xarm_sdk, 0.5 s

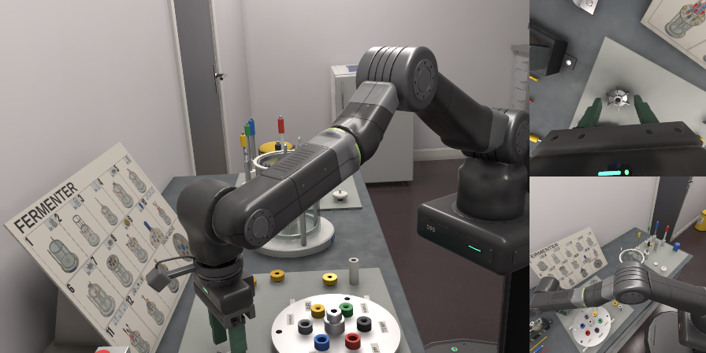R 786 137 39, 0 1 -100, 4 -100 -1, 58. Base. Camera 985 719 512, -41 -85 -32, -89 46 -8
arm.set_servo_cartesian([786.1, 136.5, 39.1, -179.7, 0.1, 2.3])
arm.set_gripper_position(448)
base.move(0.0, 0.0, 0.0)

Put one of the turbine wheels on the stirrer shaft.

arm.set_servo_cartesian([785.4, 136.8, 22.9, -179.8, -0.3, 2.6])
base.move(-0.1, 0.3, 0.0)
